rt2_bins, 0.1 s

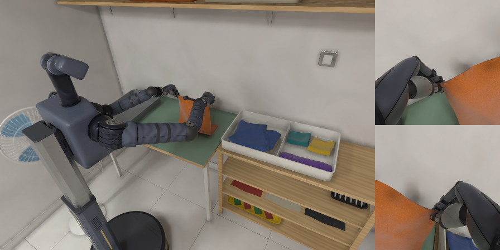R 791 -157 1047, 45 30 -84, 86 10 50, 0, tips 15 37 125, 18 50 125, 4 49 127, -13 47 122, -27 49 110. L 761 71 1046, 50 -19 -84, -86 -11 -49, 0, tips 15 -43 126, 25 -53 126, 3 -49 127, -13 -47 122, -28 -49 110. Base. Camera -283 -960 1880, 59 54 -60, 62 -78 -9

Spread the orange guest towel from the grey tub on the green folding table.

0 128 128 128 128 128 128 254 128 128 128 128 128 128 128 128 128 128 128 128 128 128 128 128 128 128 128 128 128 255 128 128 128 128 128 128 128 128 128 128 128 128 128 128 128 128 128 128
